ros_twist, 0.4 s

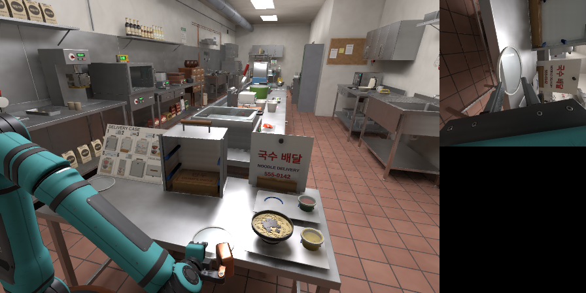R 134 -550 53, 89 -14 -44, 44 -1 90, 36. Base. Camera -412 -630 634, 93 5 -36, 6 -100 1

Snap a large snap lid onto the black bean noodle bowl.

twist: {linear: {x: -0.019, y: 0.000, z: -0.014}, angular: {x: -0.02, y: -0.62, z: -0.13}}
gripper: {position: 0.036}
cmd_vel: {linear: {x: 0.000, y: 0.000}, angular: {z: 0.000}}
